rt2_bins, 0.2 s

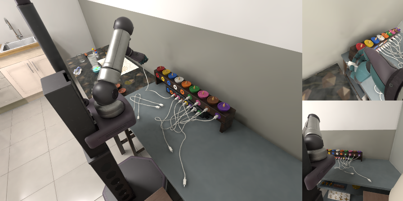R 503 433 194, 37 27 -89, 59 -81 0, 1, tips 18 35 107, 18 58 109, 7 45 63, -10 42 56, -22 41 51. Base. Camera -40 -634 801, 35 67 -65, 82 -55 -13

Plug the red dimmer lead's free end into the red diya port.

0 125 131 109 128 128 119 255 128 128 128 128 128 128 128 128 128 128 128 128 128 128 128 128 128 128
